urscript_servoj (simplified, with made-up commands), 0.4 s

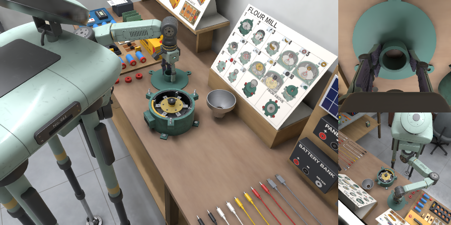R joints -52 97 78 113 79 98 148, 669 -35 833, 0 0 -100, -50 -87 0, 55. Torso joints 552. Base. Camera -224 -598 1651, 59 38 -71, 53 -85 0
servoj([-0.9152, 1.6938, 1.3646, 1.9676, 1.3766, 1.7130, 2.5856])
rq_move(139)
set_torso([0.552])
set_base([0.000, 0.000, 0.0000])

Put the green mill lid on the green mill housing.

servoj([-0.9150, 1.6997, 1.3559, 1.9649, 1.3684, 1.7187, 2.5859])
rq_move(160)
